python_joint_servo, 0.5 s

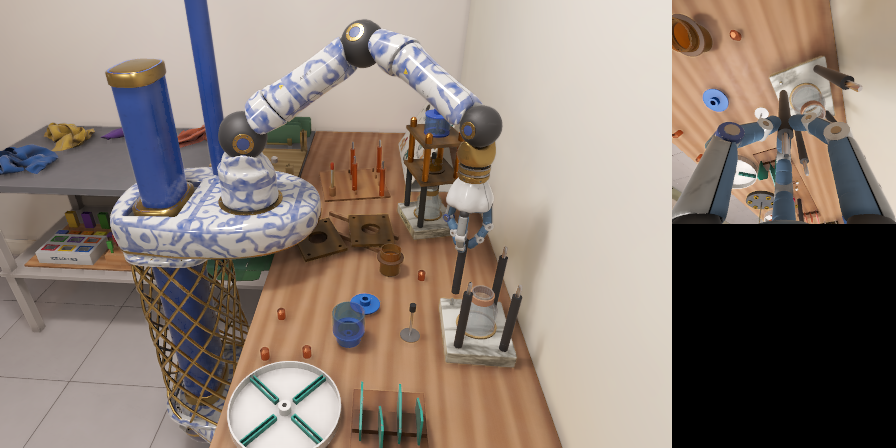R joints -15 51 -56 85 44 67 2, 558 -179 214, 1 -2 -100, 63 -78 2, 12, tips 0 -13 146, 13 8 146, -12 7 146. Torso joints 587. Base. Camera 368 -997 762, -8 84 -53, 100 9 -1
arm.servo_j([-0.260, 0.888, -0.981, 1.491, 0.764, 1.162, 0.043])
arm.gripper.move(0.012)
arm.move_thumb(0.000, -0.013, 0.146)
arm.move_index(0.013, 0.008, 0.146)
arm.move_middle(-0.012, 0.007, 0.146)
torso.move(0.587)
base.move(0.000, 0.000, 0.000)

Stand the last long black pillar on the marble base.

arm.servo_j([-0.285, 0.894, -0.956, 1.547, 0.790, 1.097, 0.037])
arm.gripper.move(0.000)
arm.move_thumb(0.000, 0.001, 0.138)
arm.move_index(-0.006, -0.002, 0.134)
arm.move_middle(0.005, -0.005, 0.135)
